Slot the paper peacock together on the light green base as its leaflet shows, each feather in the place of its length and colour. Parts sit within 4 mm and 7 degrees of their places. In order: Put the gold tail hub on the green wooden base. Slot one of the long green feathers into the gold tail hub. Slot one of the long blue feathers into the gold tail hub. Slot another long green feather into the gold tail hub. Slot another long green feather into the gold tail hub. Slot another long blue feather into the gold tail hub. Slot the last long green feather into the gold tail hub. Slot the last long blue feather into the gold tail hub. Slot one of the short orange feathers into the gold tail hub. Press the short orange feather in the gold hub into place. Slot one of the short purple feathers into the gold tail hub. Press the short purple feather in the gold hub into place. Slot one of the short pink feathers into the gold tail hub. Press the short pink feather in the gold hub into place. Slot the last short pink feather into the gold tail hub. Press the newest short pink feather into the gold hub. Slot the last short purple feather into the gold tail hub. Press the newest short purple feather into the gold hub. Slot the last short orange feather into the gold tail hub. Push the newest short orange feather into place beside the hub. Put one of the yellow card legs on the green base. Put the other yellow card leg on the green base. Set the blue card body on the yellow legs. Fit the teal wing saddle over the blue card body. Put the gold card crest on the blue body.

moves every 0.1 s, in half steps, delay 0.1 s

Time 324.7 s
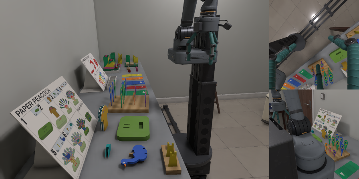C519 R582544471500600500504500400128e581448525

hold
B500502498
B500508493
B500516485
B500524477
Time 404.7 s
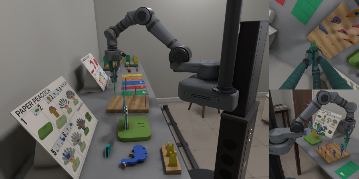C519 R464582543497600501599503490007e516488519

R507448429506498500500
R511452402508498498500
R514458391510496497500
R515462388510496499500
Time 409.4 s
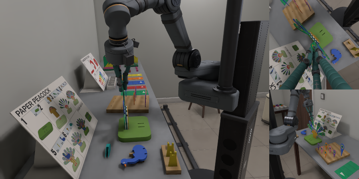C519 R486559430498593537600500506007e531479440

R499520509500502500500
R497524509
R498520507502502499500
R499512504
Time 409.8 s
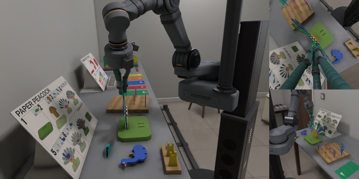C519 R485563432498593537600500505007e530479441

R501504502500500500500
hold
hold
hold
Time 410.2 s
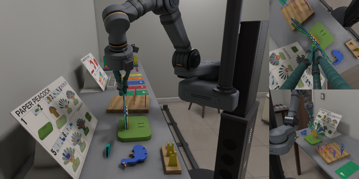C519 R485564433498593538600500505007e530479441

R500500500500500500509
hold
hold
hold
hold
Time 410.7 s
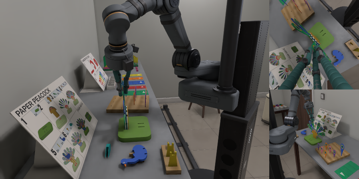C519 R485564433498593538600500505016e530479441

hold
R499478490
R500454485500500500504
R500440508498500501500
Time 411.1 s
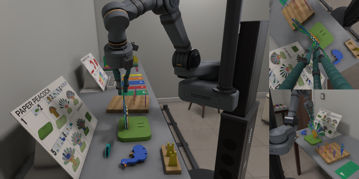C519 R485561431498593538600500505017e530479441

R499438544494502500508
R497448585492504500500
R495470613490504501500
R496494623489504499500e529474585
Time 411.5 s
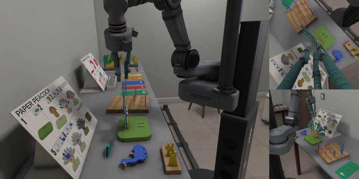C519 R485549444498594533600501503025e534475450

R496512623489504499500
R496526623489504499500
R496534621490504501500
R496536621490504501500
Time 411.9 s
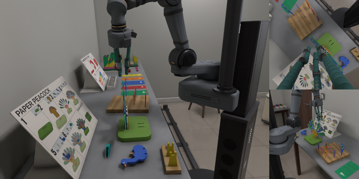C519 R484554474499597523600501500025e540470472

R498536620490504501500
R496536621490504501500
R495536619489504499500
R496536621489504499500
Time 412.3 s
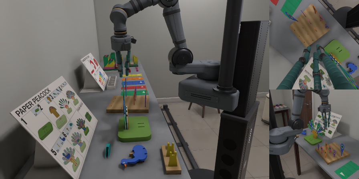C519 R483561497499599516600501497025e540470484

R496534621490504501500
R496532621490504501500
R496532621490504501500
R495528617490504501500
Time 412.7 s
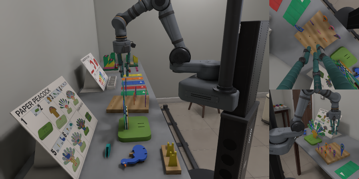C519 R482569524501600507600500494025e535472500

R496524608492504502500
R496518589494504502500
R498512566496502501500
R497506539498502501500
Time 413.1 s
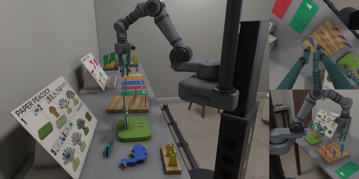C519 R481574546501600501600500491025e530478517

R498502515
R499500504
hold
hold
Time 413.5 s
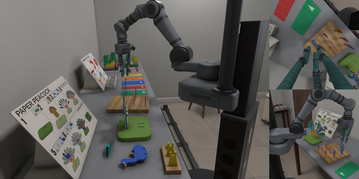C519 R481574550500600500600500490025e529480522

R503522501501500504500
R503546503500500508497
R504552505
R501544504
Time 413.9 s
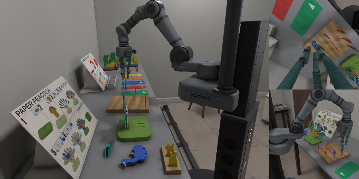C519 R482581550497600500599503490023e529480522

R500524500
R499508498
hold
R499498498501500502496
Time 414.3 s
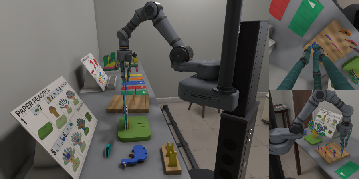C519 R482585550497600500599503490022e527481524

hold
R500500500
hold
R500500500500500500488
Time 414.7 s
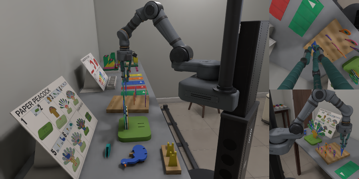C519 R482585550496600501599504490018e528481523

R500500500
hold
hold
hold
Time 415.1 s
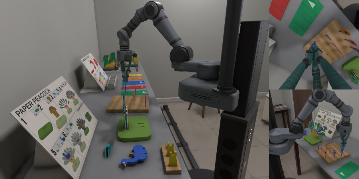C519 R482585550496600501599504490008e528481523

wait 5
R498500501
hold
hold
R498476501
R498454494
